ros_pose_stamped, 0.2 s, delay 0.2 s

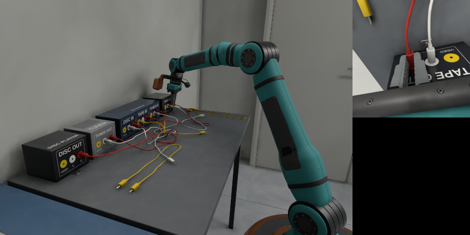R 724 -575 859, 14 -2 -99, 13 99 0, 12. Camera 361 769 1198, 24 -93 -29, -97 -25 1
pose: {position: {x: 0.7242, y: -0.5747, z: 0.8594}, orientation: {x: 0.067, y: 0.995, z: -0.007, w: 0.069}}
gripper: {position: 0.0117}

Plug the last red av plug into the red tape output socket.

pose: {position: {x: 0.7234, y: -0.5740, z: 0.8596}, orientation: {x: 0.067, y: 0.995, z: -0.007, w: 0.068}}
gripper: {position: 0.0277}
